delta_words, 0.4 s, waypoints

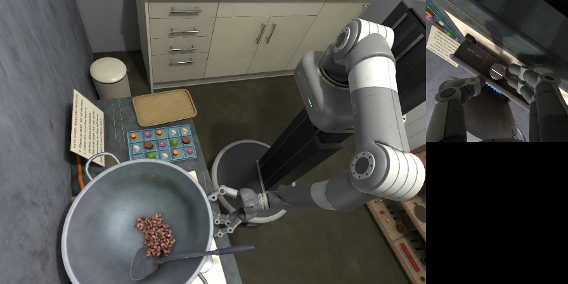R 159 880 213, -92 39 -8, 28 51 -81, 46, tips 0 -36 176, 30 33 178, 0 33 178, -30 87 177. Base. Camera 950, 16 86 49, 98 -18 0

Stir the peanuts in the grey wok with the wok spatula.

R right 15 up 6 tipnear 22 ccw 4 tipright 18 close 1t500501500i500501499m500500500r500480501 B500500500
